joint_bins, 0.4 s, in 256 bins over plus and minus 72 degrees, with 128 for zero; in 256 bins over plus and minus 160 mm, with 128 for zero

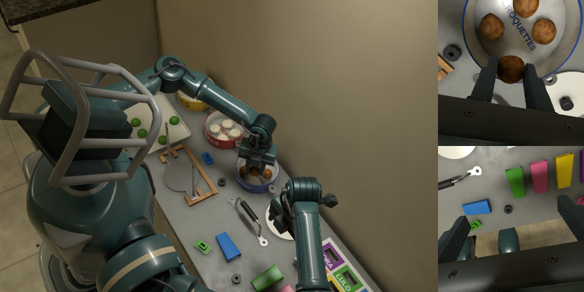R joints 100 58 -89 116 -82 96 -120, 401 -239 247, 1 0 -100, -3 -100 0, 110. L joints 87 13 -104 73 -88 75 101, 518 42 87, 0 0 -100, 67 -75 0, 32. Torso joints 396. Base. Camera -15 -524 1214, 34 50 -80, 85 -52 4

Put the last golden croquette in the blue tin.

128 128 128 128 128 128 128 255 120 124 125 120 124 122 126 70 128 128 128 128
